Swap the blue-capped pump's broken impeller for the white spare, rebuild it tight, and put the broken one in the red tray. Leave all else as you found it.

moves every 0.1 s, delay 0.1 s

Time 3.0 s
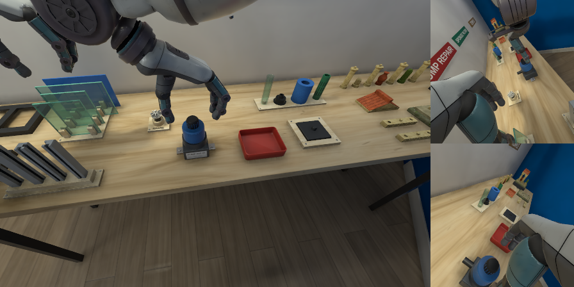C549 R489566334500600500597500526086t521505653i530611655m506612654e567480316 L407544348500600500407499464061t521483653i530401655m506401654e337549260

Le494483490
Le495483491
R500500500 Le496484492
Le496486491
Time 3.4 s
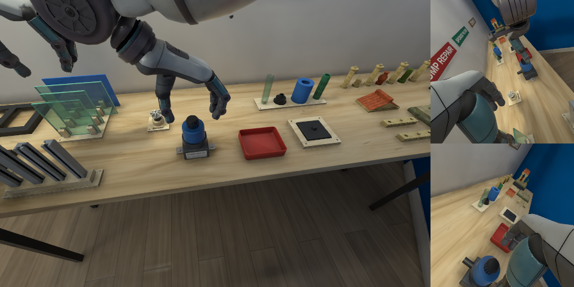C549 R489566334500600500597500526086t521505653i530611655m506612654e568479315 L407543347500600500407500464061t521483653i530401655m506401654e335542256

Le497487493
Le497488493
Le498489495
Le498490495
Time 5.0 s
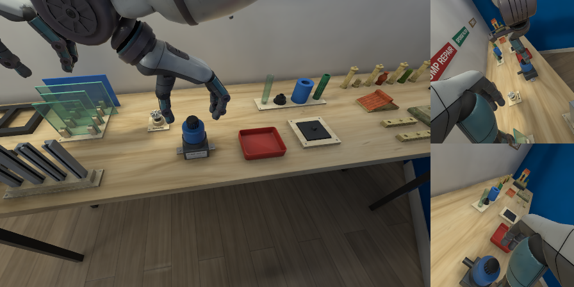C549 R489567334500600500597500526086t521505653i530611655m506612654e567480316 L407544348500600500407500464061t521483653i530401655m506401654e333528250

Re500499499 Le500492497
hold
Le500491496
hold
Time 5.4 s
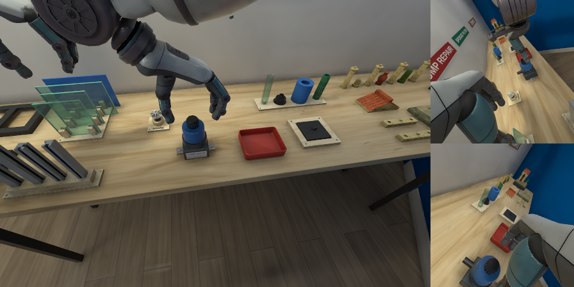C549 R489566334500600500597500526086t521505653i530611655m506612654e567479315 L407544348500600500407500464061t521483653i530401655m506401654e333525248

Le500492496
hold
Le501493498
hold
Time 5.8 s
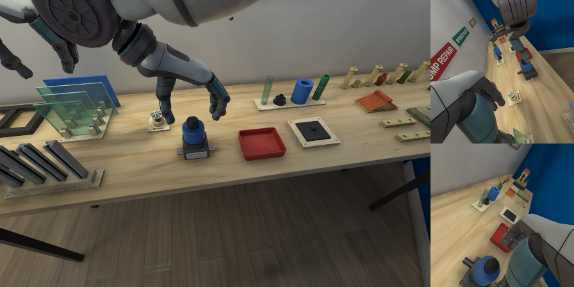C549 R489567334500600500597500526086t521505653i530611655m506612654e567480315 L407544348500600500407500464061t521483653i530401655m506401654e333523248

hold
hold
hold
hold
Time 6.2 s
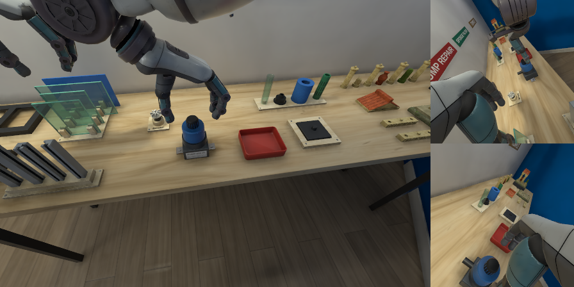C549 R489566334500600500597500526086t521505653i530611655m506612654e567479315 L407543348500600500407500464061t521483653i530401655m506401654e333522247

R498505503t500501500i500498500m500498500
R497510506t500504500i500495500m500495500
R497517506i500495500m500495500
R498521504t500504500i500495500m500495500
R499524502t500504500i500495500m500495500
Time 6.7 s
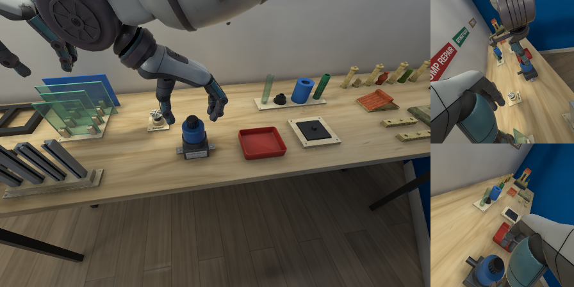C549 R488571336500600500597500526078t522508653i530606655m506607655e565483317 L407543348500600500407500464061t521483653i530401655m506401654e333522247

R500524501i500495500m500495500
R501520500t500504500i500495500m500495500
R500515499t500504500i500495500m500495500
R500508500t500504500i500495500m500495500
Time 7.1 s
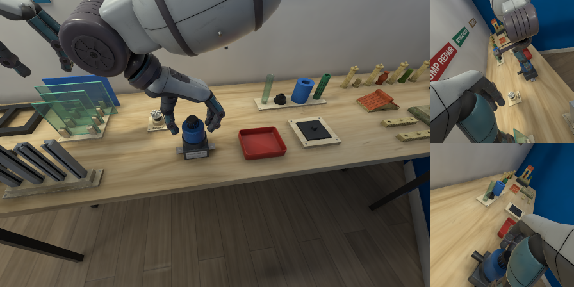C549 R488580336500600500597500526068t522512653i530600655m506601655e564488320 L407543347500600500407500464061t521483653i530401655m506401654e333522247

Rt500504500i500495500m500495500
Rt500504500i500495500m500495500
Rt500504500i500495500m500495500
Rt500504500i501500500m500495500
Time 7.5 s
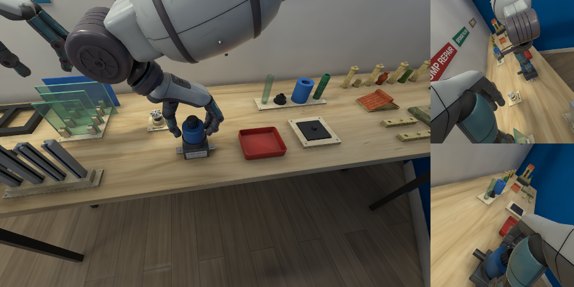C549 R488582336500600500597500526057t522517653i530595655m506595655e564488320 L407543348500600500407500464061t521483653i530401655m506401654e333522247

Rt500504500i500501500m500495500
Rt499500500i500499500m500499500
Rt501516497i499488498m500495498
Rt502532493i500477496m500489497
Rt504544487i500471492m500484495
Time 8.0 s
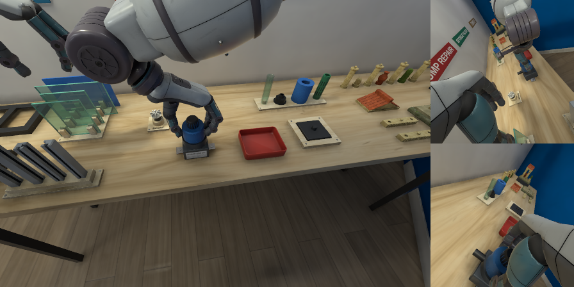C549 R488582336500600500597500526050t521522653i530593655m506592654e564488320 L407543348500600500407500464061t521483653i530401655m506401654e333522247

hold
R500500500500496500500t504544487i499469492m501483495
R500500500500490500500
R500500500500483500500
R499500500500477500500e511493496
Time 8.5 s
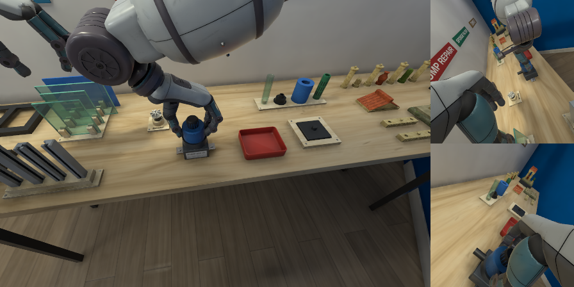C549 R488582336500600500594500534049t524522653i530593655m505590654e566488320 L407543348500600500407500464061t521483653i530401655m506401654e333522247

R499500501500469500500
R499500501500461500500e526493493
R500500501500453500500
R500500501500448500500e548498488
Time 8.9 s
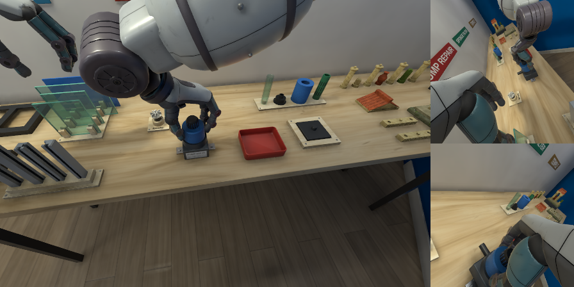C549 R488582336500600500568500574049t523522653i530593655m505591655e576486317 L407544348500600500407500464061t521483653i530401655m506401654e333522247

R500500500500445501500e556501484
R500500500500445501500
R501500501500446501500e563513480
R501500501500447501500
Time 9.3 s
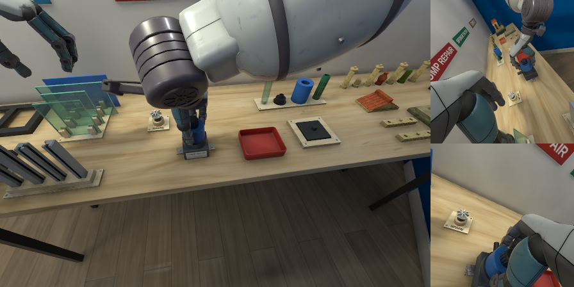C549 R488582336501600500496500600049t522522653i530592655m506591655e599488310 L407544348500600500407500464061t521483653i530401655m506401654e333522247

R501500501500453501500e548515481
R501500501499459501500e536507483
R501500501499463501500e522498485
R501500501499466501500
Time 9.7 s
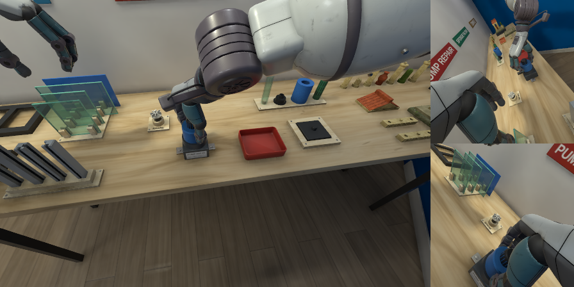C549 R488582336501600500435501576049t523522653i531592655m506590655e614490303 L407544348500600500407500464061t521483653i530401655m506401654e333522247

R501500501499470501500e510500493
R501500501499472501500
R500500501499472500500e511525504
R500500501499471500500t501544486e515549510
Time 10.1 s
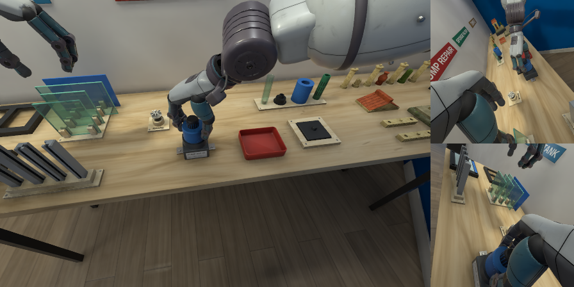C549 R488582336500600501409500541049t523522653i531592655m506590655e618494302 L407544348500600500407500464061t521483653i530401655m506401654e333522247

R501500501498470500500
R501500501498470500500
R500500501499467500500 L499500500
R500499501499463500500
